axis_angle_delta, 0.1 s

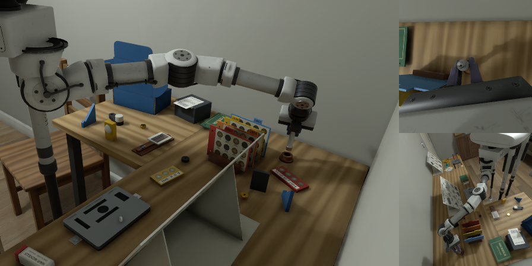R 954 269 114, 15 56 -82, 97 -26 0, 17. Base. Camera 653 -721 606, -2 88 -48, 99 7 9

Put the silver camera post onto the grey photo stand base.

position: 0.0 0.0 0.9; rotation: 0.84 -0.50 0.22 0.1; gripper: 0.0
base: 0.0 0.0 0.0
